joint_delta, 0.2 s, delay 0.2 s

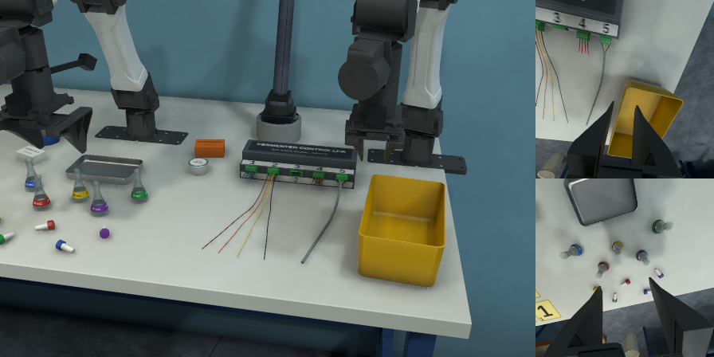R joints 0 26 72 83 89 3, 400 -296 127, -1 2 -100, 6 100 2, 75. L joints 18 10 94 77 91 17, 316 208 120, -2 2 -100, 2 100 2, 34. Camera 1212 192 528, -87 -16 -46, -18 98 1

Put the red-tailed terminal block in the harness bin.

L657445609453500656500
